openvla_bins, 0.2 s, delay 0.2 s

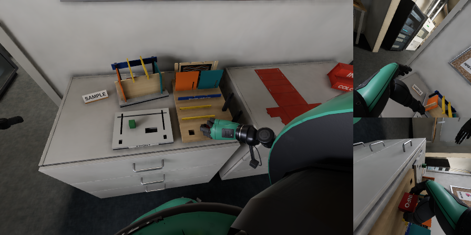R 148 40 654, -13 -24 96, -99 9 -11, 47, tips 15 13 125, 24 76 126, 6 76 125, -10 40 66, -21 39 60. L -395 -7 342, 33 -53 78, 94 23 -24, 96, tips 15 12 123, 21 -106 124, 4 -106 125, -13 -107 122, -28 -104 102. Base. Head -26 50. Camera 1317, 4 -58 -81

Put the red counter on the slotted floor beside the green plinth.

128 128 128 128 128 128 80 128 129 128 128 126 128 127 126 128 128 128 126 128 128 127 128 128 128 128 128 128 255 128 128 128 128 128 128 128 128 128 128 128 128 128 128 128 128 128 128 128 128
